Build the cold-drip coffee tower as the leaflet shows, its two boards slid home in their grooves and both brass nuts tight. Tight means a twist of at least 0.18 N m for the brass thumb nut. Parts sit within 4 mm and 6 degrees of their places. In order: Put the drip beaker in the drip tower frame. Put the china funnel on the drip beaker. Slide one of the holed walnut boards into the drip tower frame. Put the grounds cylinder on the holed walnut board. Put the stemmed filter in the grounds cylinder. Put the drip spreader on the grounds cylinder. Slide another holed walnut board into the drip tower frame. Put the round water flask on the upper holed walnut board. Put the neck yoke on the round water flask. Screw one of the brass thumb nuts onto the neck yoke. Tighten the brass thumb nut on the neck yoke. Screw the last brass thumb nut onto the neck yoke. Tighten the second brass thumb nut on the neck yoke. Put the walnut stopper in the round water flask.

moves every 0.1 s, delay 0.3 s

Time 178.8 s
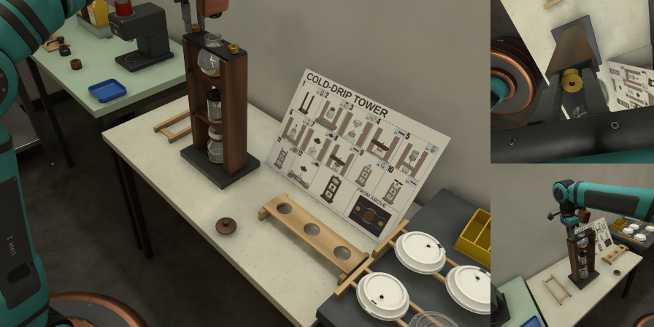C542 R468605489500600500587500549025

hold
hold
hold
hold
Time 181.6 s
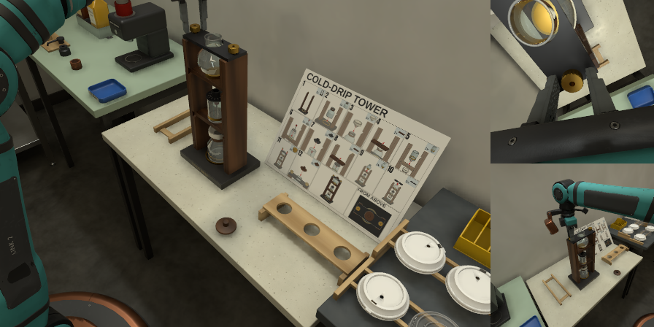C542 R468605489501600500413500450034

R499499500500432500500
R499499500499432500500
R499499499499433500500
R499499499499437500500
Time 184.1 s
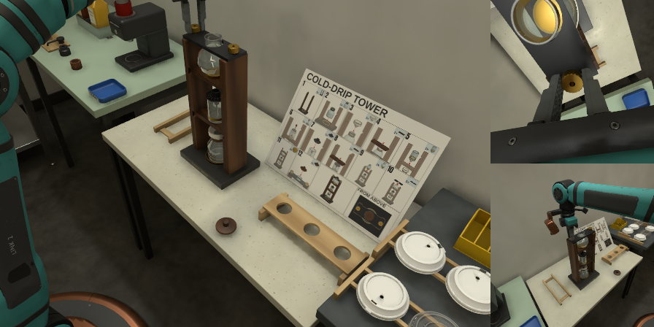C542 R468605489500600500407500463025

R500499500500567499500
R500499500500567499500
R500499499500567499500
R500499499500568499500
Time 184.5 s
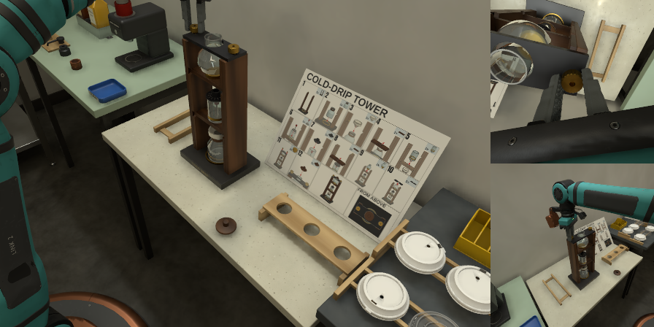C542 R468605489499600500410500544025

R500499499500568499500
R500499499500568499500
R500499499500567499500
R500499499500567499500
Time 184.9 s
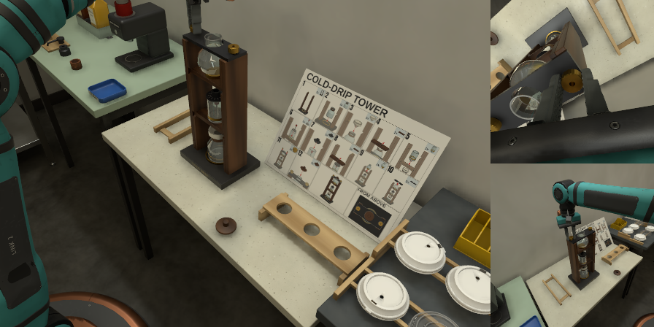C542 R468605490499600500472500596025

R500499499500567499500
R500499499500567499500
R500499499500567500500
R500499499500568500500
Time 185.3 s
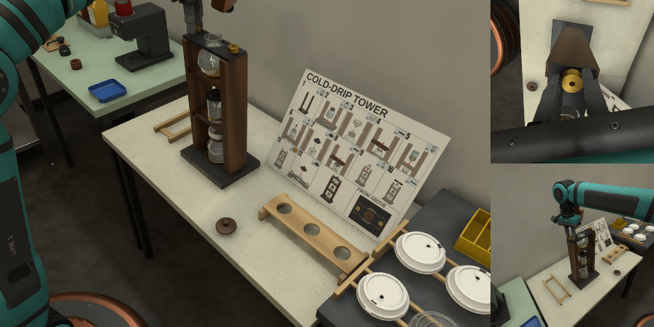C542 R468605490500600500552500586025

R500499499500568500500
R500499499500564500500
R500499499500544500500
R500499499500522500500
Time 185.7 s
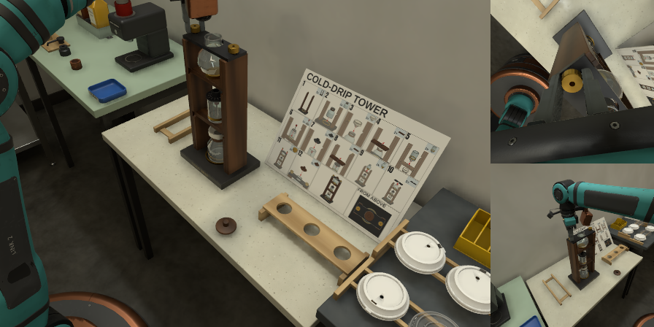C542 R468605490500600500598500520025

hold
hold
hold
R500499499500477500510
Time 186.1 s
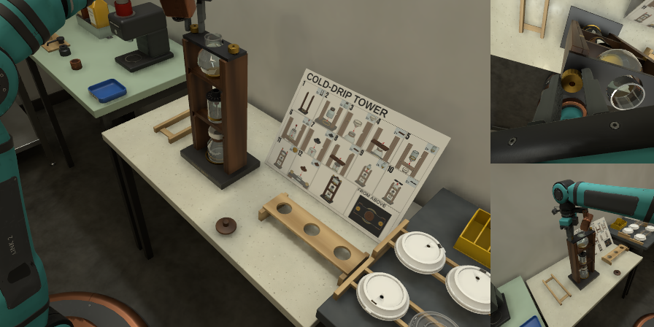C542 R468605490500600500596500471025

R500499499500454500500
R500499499500437500500
R499498499500433500500
R499498499500433500500
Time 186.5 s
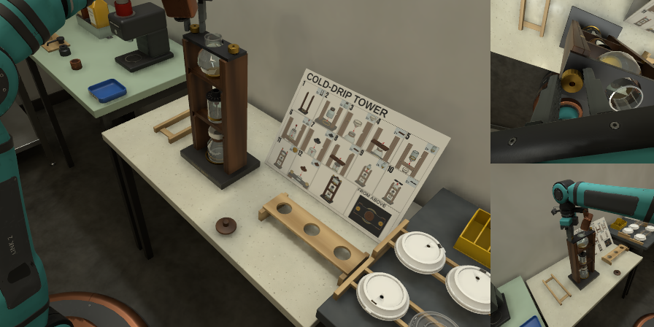C542 R468605490500600500599500484035

R499499499500433500500
R499499499500433500500
R499499499500432500500
R499499499500432500500
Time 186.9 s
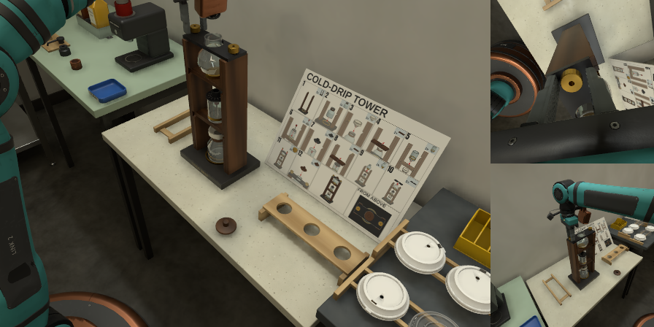C542 R468605490500600500580500561035

R499499499500433500500
R500499499500433500500
R500498499500433500500
R500498499500433500500
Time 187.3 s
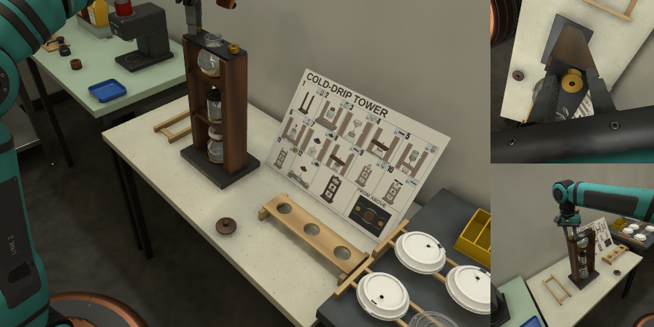C542 R468605490500600499508501600035

R499499499500433500500
R499499499500432500500
R499499499500432501500
R500498499500433501500
